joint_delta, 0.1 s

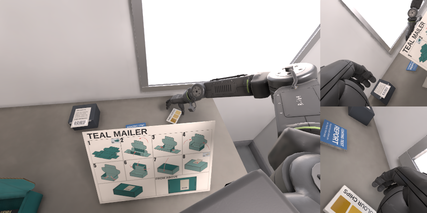R joints 80 58 -118 83 114 -17 -33, 542 -305 60, 1 2 -100, 78 62 2, 73, tips 12 -4 105, 18 82 105, 3 82 105, -11 83 103, -23 82 89. L joints 85 107 -78 135 115 -45 -24, 371 293 343, 18 -19 -97, -69 68 -26, 62, tips 13 -2 105, 18 -76 105, 3 -77 105, -11 -77 102, -23 -78 91. Torso joints 842. Base. Camera 124 -31 659, 60 -27 -76, -41 -91 0

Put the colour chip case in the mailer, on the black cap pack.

R467491519481511511477499t500501500i500500500m500500500r500499500l500501500 L500501500500501500499501t500500500i500500500m500500500r500500500l500500500 B500500500
